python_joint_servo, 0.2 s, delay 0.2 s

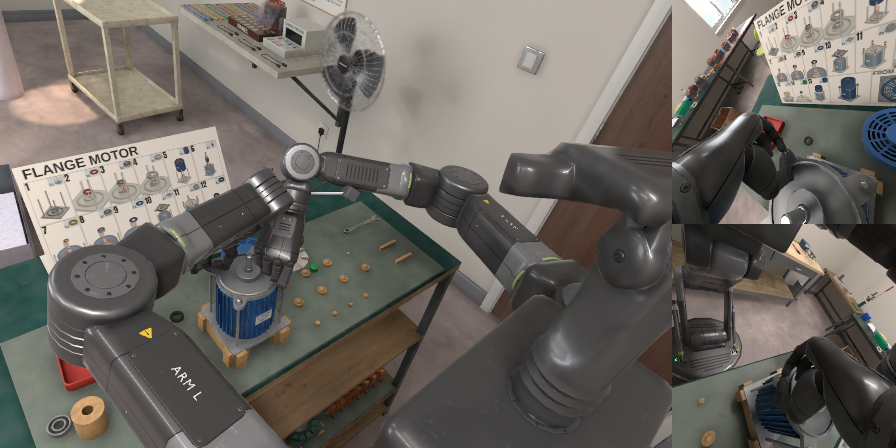R joints 86 26 -82 80 122 -86 -77, 432 -46 1044, 0 1 -100, -65 76 1, 1, tips 18 35 106, 19 55 108, 7 45 63, -10 43 56, -22 42 52. L joints 99 13 -100 85 69 -98 117, 530 54 1043, -3 -4 -100, -70 -71 5, 0, tips 18 -36 106, 19 -56 108, 6 -45 64, -11 -43 57, -22 -42 51. Torso joints 354. Base. Camera -4 337 1664, 52 -59 -62, -64 -75 17
right.servo_j([1.502, 0.449, -1.437, 1.391, 2.122, -1.504, -1.346])
right.gripper.move(0.001)
right.move_thumb(0.018, 0.035, 0.106)
right.move_index(0.019, 0.055, 0.108)
right.move_middle(0.007, 0.045, 0.063)
right.move_ring(-0.010, 0.043, 0.056)
right.move_little(-0.022, 0.042, 0.052)
left.servo_j([1.731, 0.221, -1.753, 1.482, 1.199, -1.703, 2.036])
left.gripper.move(0.000)
left.move_thumb(0.018, -0.036, 0.106)
left.move_index(0.019, -0.056, 0.108)
left.move_middle(0.006, -0.045, 0.064)
left.move_ring(-0.011, -0.043, 0.057)
left.move_little(-0.022, -0.042, 0.051)
torso.move(0.354)
base.move(0.000, 0.000, 0.000)

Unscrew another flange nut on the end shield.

right.servo_j([1.525, 0.481, -1.465, 1.425, 2.140, -1.433, -1.271])
right.gripper.move(0.000)
right.move_thumb(0.018, 0.037, 0.105)
right.move_index(0.019, 0.053, 0.107)
right.move_little(-0.022, 0.042, 0.051)
left.servo_j([1.759, 0.235, -1.779, 1.505, 1.207, -1.650, 1.959])
left.move_thumb(0.018, -0.038, 0.105)
left.move_index(0.019, -0.054, 0.107)
left.move_middle(0.006, -0.045, 0.063)
left.move_ring(-0.011, -0.043, 0.056)
torso.move(0.350)
